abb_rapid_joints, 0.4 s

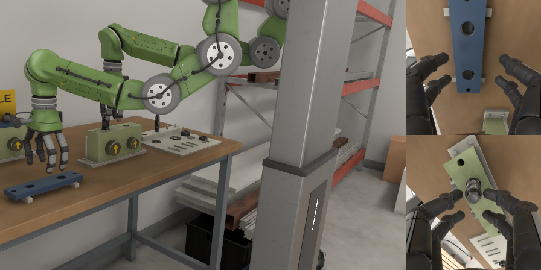R joints -38 19 52 30 136 126 -160, 502 133 150, 0 0 -100, 90 -44 0, 28, tips 18 -22 146, 18 22 147, -18 22 147, -18 -22 146. L joints 31 -9 48 64 133 130 -78, 436 414 68, 0 0 -100, 100 0 0, 70, tips 18 44 147, 18 -42 147, -18 -42 147, -18 43 147. Torso joints 831. Base. Camera -428 957 426, 54 -80 -25, -81 -58 9
T_ROB_R: MoveAbsJ [-38.1,18.9,52.3,29.8,135.7,125.6,-160.1], vmax, fine, tool0;
T_ROB_R: g_MoveTo 27.5;
T_ROB_R: Set_thumb [18.3,-21.9,146.4];
T_ROB_R: Set_index [18.4,21.6,146.8];
T_ROB_R: Set_middle [-18.4,21.7,146.5];
T_ROB_R: Set_ring [-18.4,-21.5,146.1];
T_ROB_L: MoveAbsJ [31.4,-8.7,48.2,63.7,133.3,129.7,-77.9], vmax, fine, tool0;
T_ROB_L: g_MoveTo 70.1;
T_ROB_L: Set_thumb [18.4,43.6,147.1];
T_ROB_L: Set_index [18.4,-42.5,146.9];
T_ROB_L: Set_middle [-18.4,-42.5,146.9];
T_ROB_L: Set_ring [-18.4,42.6,146.8];
Set_torso [830.7];
Set_base [0.0,0.0,0.0];

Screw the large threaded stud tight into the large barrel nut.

T_ROB_R: MoveAbsJ [-38.0,19.2,52.6,29.0,135.9,125.3,-164.0], vmax, fine, tool0;
T_ROB_R: g_MoveTo 27.1;
T_ROB_R: Set_thumb [18.3,-22.0,146.3];
T_ROB_R: Set_index [18.4,21.5,146.8];
T_ROB_R: Set_middle [-18.4,22.0,146.6];
T_ROB_R: Set_ring [-18.4,-21.8,146.2];
T_ROB_L: g_MoveTo 70.3;
T_ROB_L: Set_thumb [18.4,43.4,147.1];
T_ROB_L: Set_index [18.4,-42.8,146.9];
T_ROB_L: Set_middle [-18.4,-42.8,146.9];
T_ROB_L: Set_ring [-18.4,42.9,146.9];
Set_base [0.2,0.0,0.0];
